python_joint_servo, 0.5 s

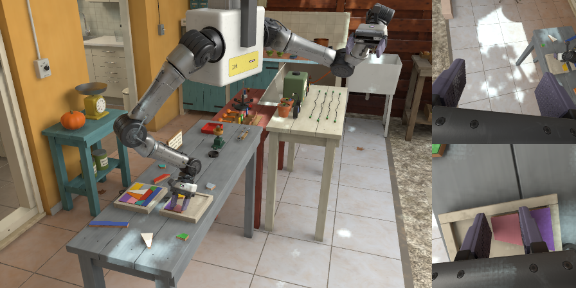R joints -28 42 -60 102 -19 -82 -31, -6 -321 910, 4 -50 -86, -96 -27 11, 40. L joints 62 31 -31 103 -80 88 -27, 517 105 1542, 1 -82 -57, -100 0 -1, 94. Torso joints 690. Base. Camera 946 -1262 1801, -57 71 -42, 78 62 -1
right.servo_j([-0.484, 0.739, -1.044, 1.780, -0.323, -1.427, -0.538])
right.gripper.move(0.040)
left.servo_j([1.085, 0.536, -0.539, 1.801, -1.390, 1.528, -0.466])
left.gripper.move(0.094)
torso.move(0.690)
base.move(0.000, 0.000, 0.000)

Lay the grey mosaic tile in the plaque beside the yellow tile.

right.servo_j([-0.508, 0.758, -1.031, 1.861, -0.316, -1.488, -0.528])
right.gripper.move(0.056)
